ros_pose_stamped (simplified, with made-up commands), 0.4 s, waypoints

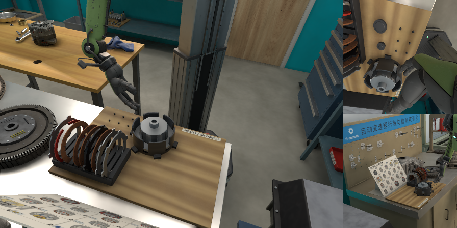R 58 -467 146, 96 27 -13, -18 16 -97, 85, tips 15 -5 124, 24 94 126, 6 97 126, -10 40 66. Base. Camera 606 -745 617, -58 48 -66, 59 81 7
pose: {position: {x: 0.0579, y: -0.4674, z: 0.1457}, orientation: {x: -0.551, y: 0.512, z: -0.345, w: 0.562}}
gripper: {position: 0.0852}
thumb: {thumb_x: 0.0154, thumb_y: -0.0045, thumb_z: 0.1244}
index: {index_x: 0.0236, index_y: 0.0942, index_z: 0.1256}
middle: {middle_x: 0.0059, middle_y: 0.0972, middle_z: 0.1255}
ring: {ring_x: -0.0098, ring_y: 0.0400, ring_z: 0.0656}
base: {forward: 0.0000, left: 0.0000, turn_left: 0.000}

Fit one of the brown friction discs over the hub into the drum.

pose: {position: {x: 0.0674, y: -0.5044, z: 0.1476}, orientation: {x: -0.407, y: 0.668, z: -0.302, w: 0.545}}
gripper: {position: 0.0497}
thumb: {thumb_x: 0.0154, thumb_y: 0.0162, thumb_z: 0.1244}
index: {index_x: 0.0236, index_y: 0.0770, index_z: 0.1256}
middle: {middle_x: 0.0059, middle_y: 0.0788, middle_z: 0.1256}
ring: {ring_x: -0.0098, ring_y: 0.0400, ring_z: 0.0658}
